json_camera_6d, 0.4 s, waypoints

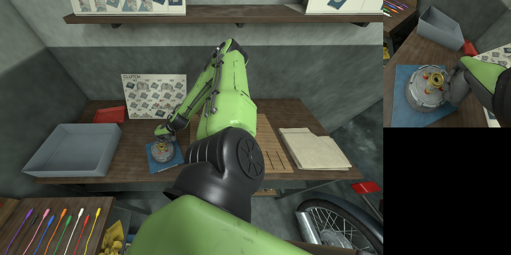R -152 78 709, 1 65 76, -95 -23 21, 0, tips 18 35 106, 19 55 108, 6 44 64, -10 42 56. Base. Head -66 52. Camera 703, 0 -61 -79
{"arm": {"position": [-0.152, 0.078, 0.709], "rotation": [-0.315, 0.724, -0.613, -0.949, -0.232, 0.213], "gripper": 0.000, "thumb": [0.018, 0.035, 0.106], "index": [0.019, 0.055, 0.108], "middle": [0.006, 0.044, 0.064], "ring": [-0.010, 0.042, 0.056]}, "base": [0.000, 0.000, 0.000], "head": [-1.153, 0.909]}

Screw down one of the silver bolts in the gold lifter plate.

{"arm": {"position": [-0.149, 0.079, 0.709], "rotation": [-0.551, 0.657, -0.515, -0.832, -0.383, 0.401], "gripper": 0.000, "thumb": [0.018, 0.041, 0.102], "index": [0.021, 0.047, 0.103], "middle": [0.006, 0.045, 0.063], "ring": [-0.010, 0.042, 0.056]}, "base": [0.000, 0.000, 0.000], "head": [-1.152, 0.909]}
